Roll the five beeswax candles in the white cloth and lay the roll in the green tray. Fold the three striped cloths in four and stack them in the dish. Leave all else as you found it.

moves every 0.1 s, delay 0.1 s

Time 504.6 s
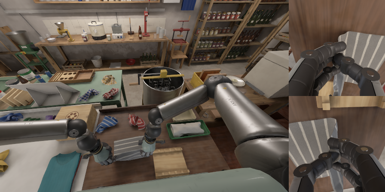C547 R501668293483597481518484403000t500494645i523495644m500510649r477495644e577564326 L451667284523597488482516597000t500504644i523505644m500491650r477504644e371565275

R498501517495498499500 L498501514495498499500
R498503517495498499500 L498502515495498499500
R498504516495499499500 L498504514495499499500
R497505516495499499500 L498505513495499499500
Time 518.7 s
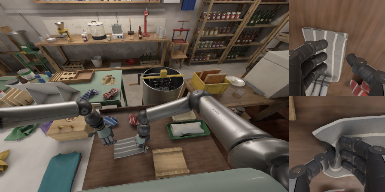C547 R498687311496600499403496476007t500488643i523512645m500512645r477513645e566583323 L445670313524596489476517596032t500526645i523476647m500476646r477476647e377563283

Rt500497502
Rr500501501
Rt500499500i500499500m500499500r500499500
R503502499t500503499i500498500m500497500r500497500
Rt500506498i500496499m500496499r500496499
Rm500496499
R502501499i500497499m500496499r500497499
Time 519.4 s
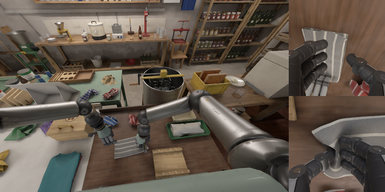C547 R498687311496600499403496476004t500490643i523510645m500511645r477511645e566583323 L445670313524596489476517596032t500526645i523476647m500476646r477476647e377563283

Rt500505498
Ri500497500r500498500
R502502499
Rm500495499r500498500
hold
Rt500505498
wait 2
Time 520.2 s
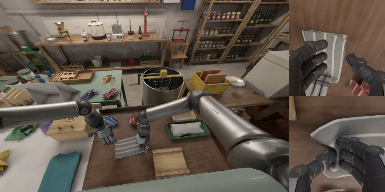C547 R498687311496600499403496476003t500491642i523508645m500511645r477509645e566583323 L445670313524596489476517596032t500526645i523476647m500476646r477476647e377563283

R501498499
R501495499501500498500
R500491499501501498500m500495499r500498500
R498487499i500498500
